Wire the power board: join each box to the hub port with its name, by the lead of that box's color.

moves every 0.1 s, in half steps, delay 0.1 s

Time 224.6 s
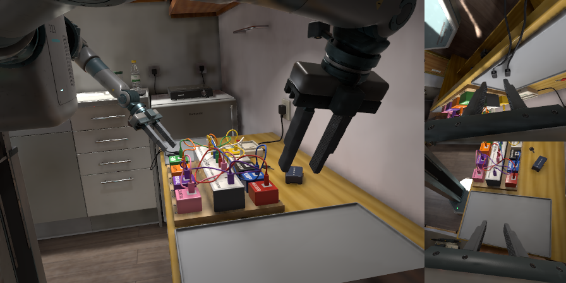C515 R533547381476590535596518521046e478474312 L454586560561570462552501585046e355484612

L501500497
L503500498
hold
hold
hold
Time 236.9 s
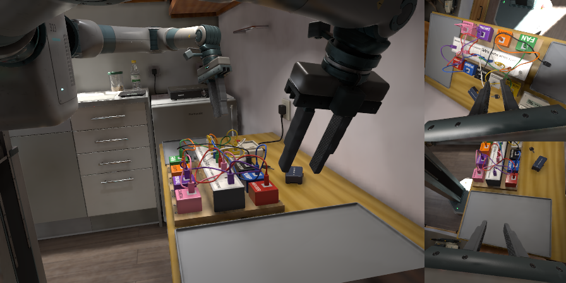C515 R533547381476590536596518521046e478474311 L504549516510594468445532577027e441483602

L447502548531566486500
L446502551531566489500
L445502549532566490500
L446502551531566493500
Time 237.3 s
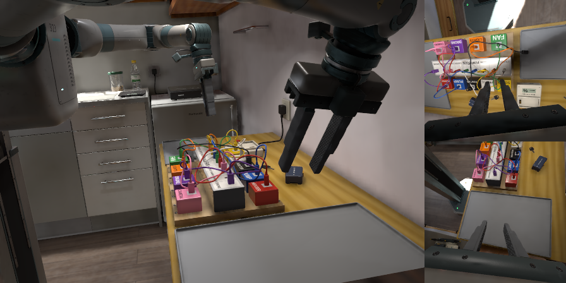C515 R533547381476590536596518521046e478474311 L495550523509598481480521596027e438480604

L445502549530568496500
L448502550529568499500
L447502548531568500500e486484508
L447502548530568503500
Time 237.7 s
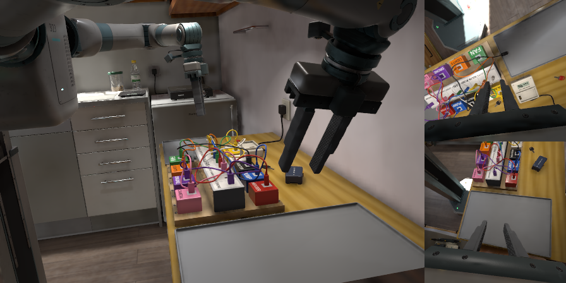C515 R533547381476590536596518521046e478474311 L487550531508600494518504598027e434479606

L449506547531568505500
L452514545530568508500
L456528540528566509505
L464544533528566511500
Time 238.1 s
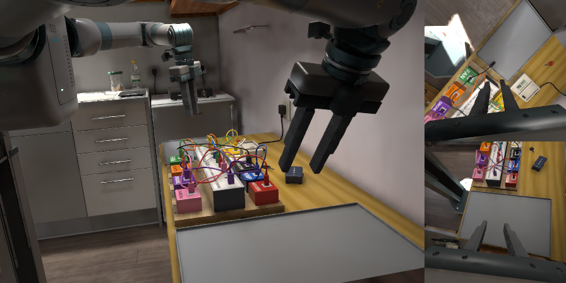C515 R533547381476590536596518521046e478474311 L479551539507599509553489584027e432477607

L470562525529566513505e535520481
L480580517529566518500
L487596510529566518505
L492610507528564520500
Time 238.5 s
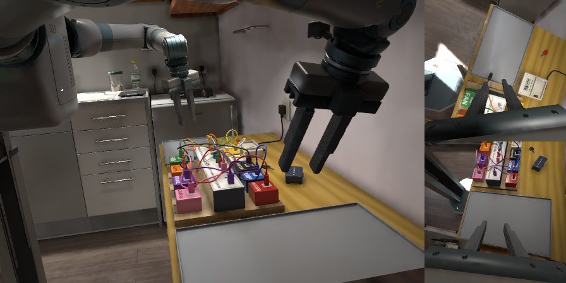C515 R533547381476590535596518521046e478474311 L474562544505597524584483552042e439482603

L495614503527564521503
L497606502524556521500e568556450
L497586502520546518500e558544453
L497554499512528512500
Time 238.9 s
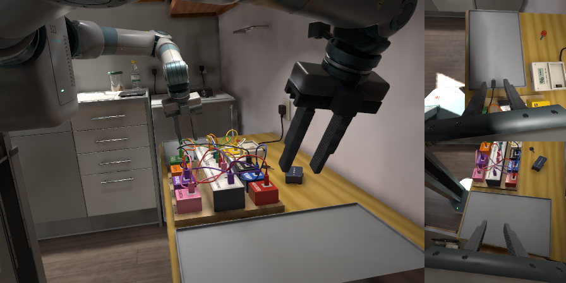C515 R533547381476590536596518521046e478474311 L474578544504594535597487522045e447489598

L497528499506514506500
hold
hold
hold
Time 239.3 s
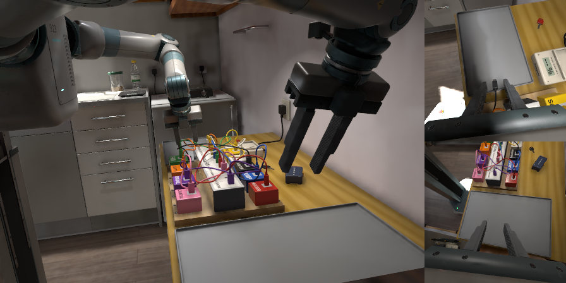C515 R533547381476590536596518521046e478474311 L473585544504592540599492509045e452492594

hold
L498514501500500500479
L498530501
L498540501
L498538501
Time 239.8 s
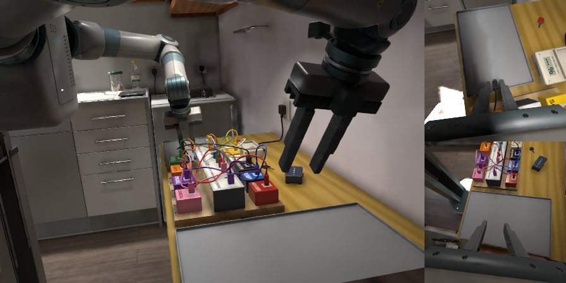C515 R533547381476590536596518521046e478474311 L473588544504592540599492509024e452495594

L498526501
hold
L498502501499500498500
hold
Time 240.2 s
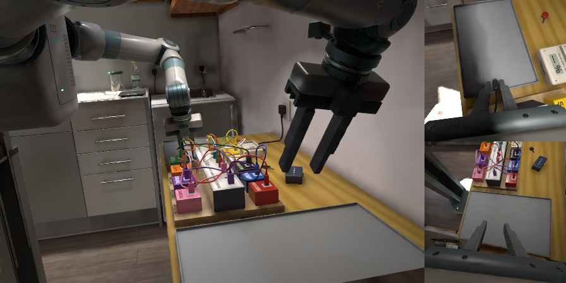C515 R533547381476590536596518521046e478474311 L473592544504592540599492509024e452497593

hold
L500500500500500500476
hold
hold
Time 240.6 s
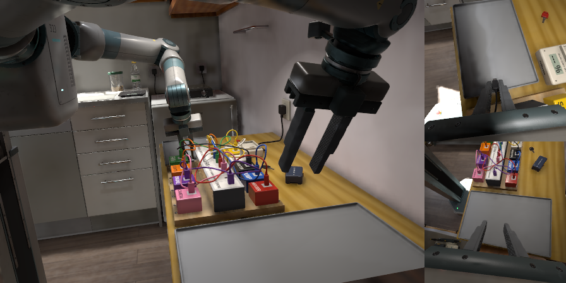C515 R533547381476590536596518521046e478474311 L473592544504592540599492509015e452497593

hold
hold
hold
L490472499495500503500
L479444496491498508500
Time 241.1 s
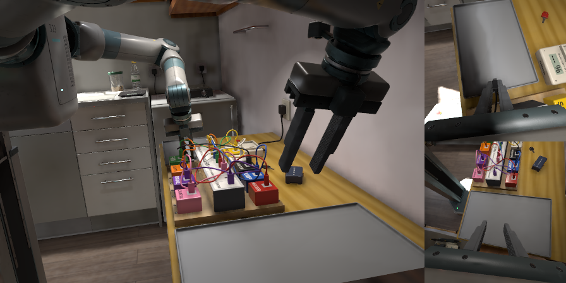C515 R533547381476590536596518521046e478474311 L474592544504592540599492509014e452497593

L463414492481496516500
L448398487475494524500e452432540
L444386480468492528500e442424544
L448378471464492529500
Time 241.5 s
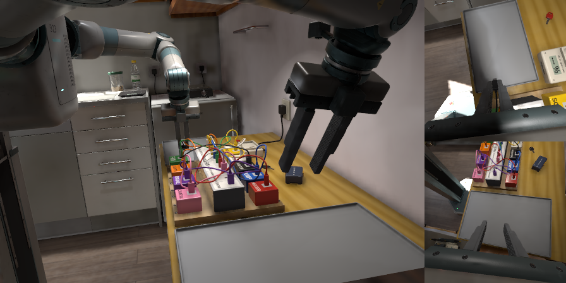C515 R533547381476590536596518521046e478474311 L467577542493596528599504512014e445487600

L460372456458492527500
L472368442453492523500
L492370424450492518500
L510382403451492511500e487460505
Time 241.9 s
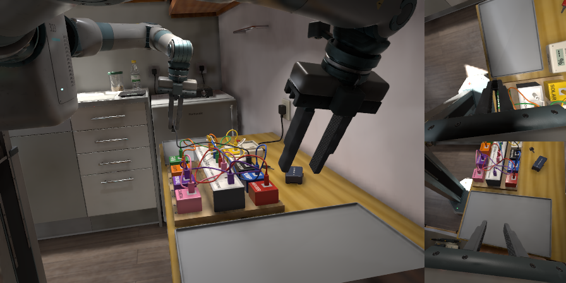C515 R533547381476590536596518521046e478474311 L462559536481598508597518513014e437479604

L531410384455492503500e522474487
L546440367460492496500e554484465
L559468357467494492500e576496455
L565484356471494487500e584502445
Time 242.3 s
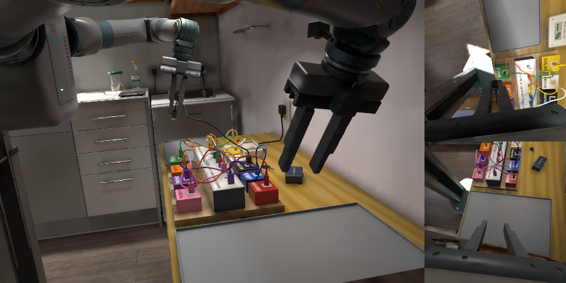C515 R533547381476590535596518521046e478474311 L467546518479596484597523512014e438474603

L567492355473494486500
L570496356475492485500
L567496355475494485500
L570496356475494485500
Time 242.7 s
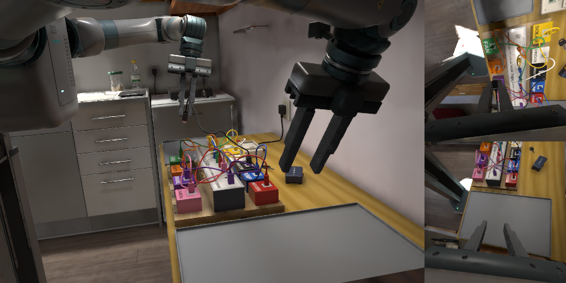C515 R533547381476590536596518521046e478474311 L478544494486594470598518513014e452474594

L569498354475494485500e577524430
L571500357475492485500e575526423
L571512362474492483500e566538428
L574530370473494481500e557554431
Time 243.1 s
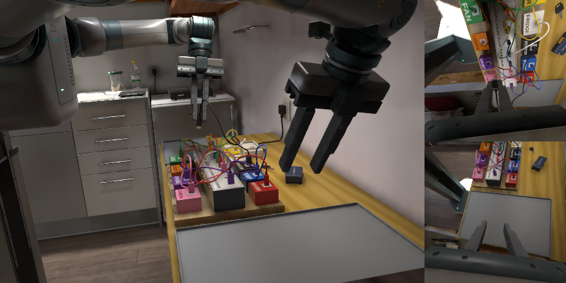C515 R533547381476590536596518521046e478474311 L490544471494590457598513514014e465477582

L573562391473494479500
L570588418477494477500
L554604449482494481500
L534606475487496487500
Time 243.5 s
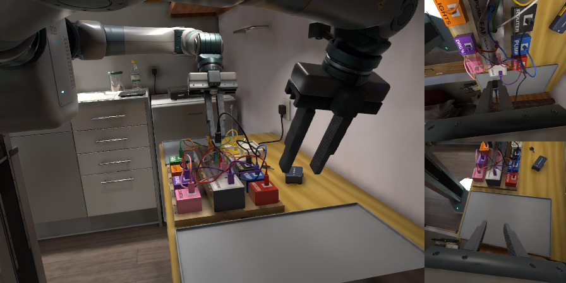C515 R533547380476590536596518521046e478475311 L502553454505584446599504516014e473487573

L516596495
L506582506497498495500e488556500
L500552507
L499528505
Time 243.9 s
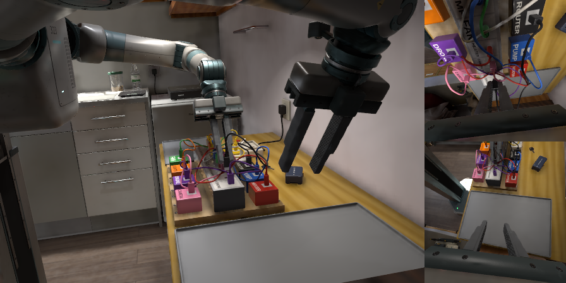C515 R533547381476590536596518521046e478474311 L505568452509581442599501517014e473500571

hold
hold
hold
L497498502
hold
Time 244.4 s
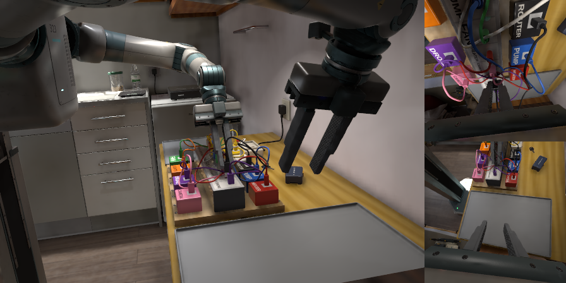C515 R533547381476590536596518521046e478474311 L505571453510581442599500517014e472502571

hold
L497498502
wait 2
L497504502503500501500
L497512502
L498516501
L498518501
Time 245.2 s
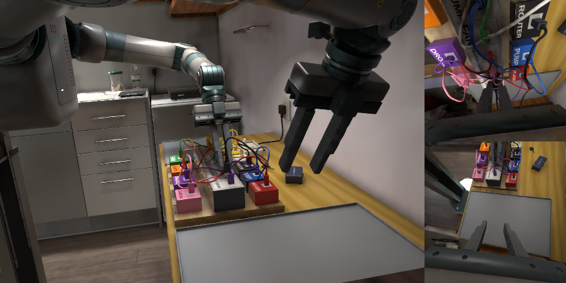C515 R533547381476590536596518521046e478474311 L505571453510581443599500517014e472502571

L498516501
L497516502500498500500
hold
hold
